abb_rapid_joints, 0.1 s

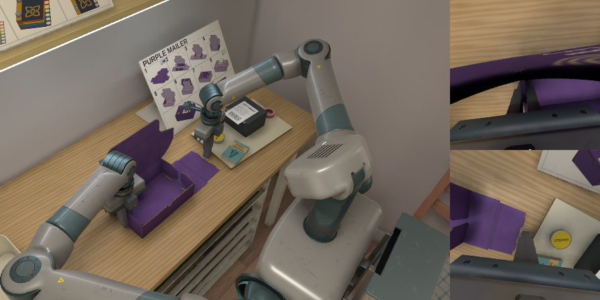R joints 109 53 -123 114 -86 69 -130, 543 -322 18, 0 0 -100, 11 -99 0, 0. L joints 84 24 -89 105 84 -89 76, 566 59 15, 1 0 -100, -8 -100 0, 9. Torso joints 606. Base. Camera 10 509 1097, 33 -60 -73, -81 -57 10
T_ROB_R: MoveAbsJ [108.8,53.2,-123.1,113.6,-86.5,69.4,-129.6], vmax, fine, tool0;
T_ROB_R: g_MoveTo 0.0;
T_ROB_L: MoveAbsJ [83.9,24.4,-89.2,104.6,83.7,-89.3,75.8], vmax, fine, tool0;
T_ROB_L: g_MoveTo 9.0;
Set_torso [606.5];
Set_base [0.0,0.0,0.0];

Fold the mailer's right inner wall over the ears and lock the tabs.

T_ROB_R: MoveAbsJ [108.1,53.3,-123.3,113.8,-87.3,68.8,-129.3], vmax, fine, tool0;
T_ROB_L: MoveAbsJ [83.3,24.3,-89.6,103.9,83.5,-89.1,75.3], vmax, fine, tool0;
T_ROB_L: g_MoveTo 4.2;
